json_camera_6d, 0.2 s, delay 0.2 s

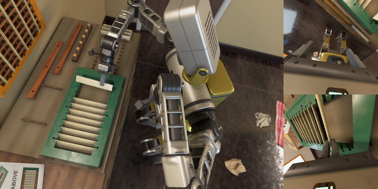R -199 -59 954, -25 83 49, 9 -48 87, 7. L 53 65 725, -12 45 89, -20 -88 42, 110. Base. Camera 950, 12 -45 -89
{"right": {"position": [-0.199, -0.059, 0.954], "rotation": [-0.963, -0.266, -0.045, 0.094, -0.484, 0.870], "gripper": 0.007}, "left": {"position": [0.053, 0.065, 0.725], "rotation": [-0.971, 0.131, -0.199, -0.205, -0.884, 0.421], "gripper": 0.110}, "base": [0.000, 0.000, 0.000]}

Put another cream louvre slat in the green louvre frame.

{"right": {"position": [-0.207, -0.029, 0.954], "rotation": [-0.961, -0.273, -0.050, 0.082, -0.451, 0.889], "gripper": 0.000}, "left": {"position": [0.054, 0.065, 0.725], "rotation": [-0.971, 0.131, -0.198, -0.205, -0.884, 0.421], "gripper": 0.110}, "base": [0.000, 0.000, 0.000]}
